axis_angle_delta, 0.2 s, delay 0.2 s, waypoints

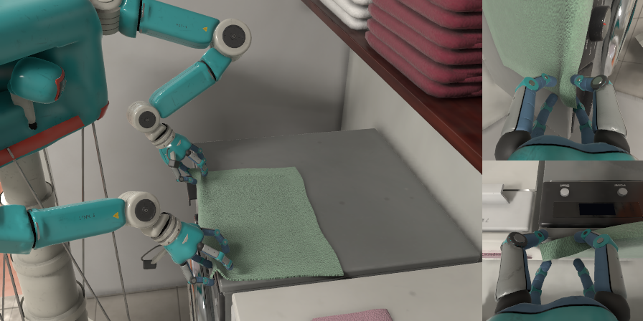R 525 75 871, 49 48 -73, -13 87 48, 59, tips 0 -37 123, 32 0 124, 0 35 124, -36 0 124. L 275 321 874, 42 41 -81, 8 -90 -42, 33, tips 0 25 123, 21 0 123, 0 -21 123, -22 0 123. Camera 1036 -570 1619, -49 70 -52, 82 58 0

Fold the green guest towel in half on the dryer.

right position: 0.2 -0.3 0.4; rotation: -0.67 0.72 -0.17 0.2; gripper: 4.3; thumb: 0.0 0.8 0.0; index: -0.9 0.0 0.0; middle: 0.0 -0.9 0.0; ring: 1.0 0.0 0.0
left position: -0.4 0.2 0.4; rotation: -0.45 0.89 0.08 0.5; gripper: 1.8; thumb: 0.0 -0.8 0.0; index: -0.8 0.0 0.0; middle: 0.0 0.8 0.0; ring: 0.8 0.0 0.0
